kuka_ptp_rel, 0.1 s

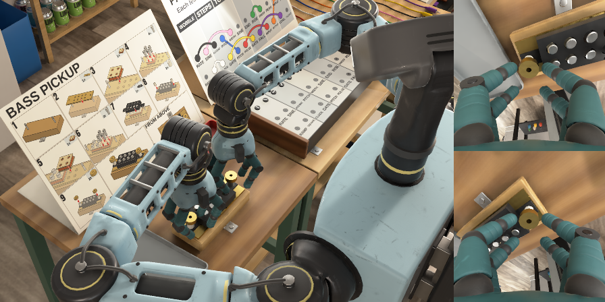R joints 89 35 -95 114 -87 83 23, 381 -67 75, -10 7 -99, -58 -81 0, 30, tips 19 -23 131, 19 23 131, -19 23 131, -19 -23 131. L joints 80 32 -86 113 -94 94 -27, 377 64 73, -7 2 -100, -32 -95 0, 30, tips 18 23 131, 19 -23 131, -19 -22 131, -19 23 131. Torso joints 639. Base. Camera -73 584 1016, 40 -55 -73, -80 -60 1

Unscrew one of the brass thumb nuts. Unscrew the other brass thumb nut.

R: PTP_REL {A1 -0.18, A2 0.67, A3 0.14, A4 0.81, A5 -1.49, A6 -1.23, A7 12.95}
R: GRIP(29.9)
L: PTP_REL {A1 0.48, A2 0.46, A3 -0.44, A4 0.45, A5 -0.64, A6 -0.23, A7 -12.85}
L: GRIP(30.2)
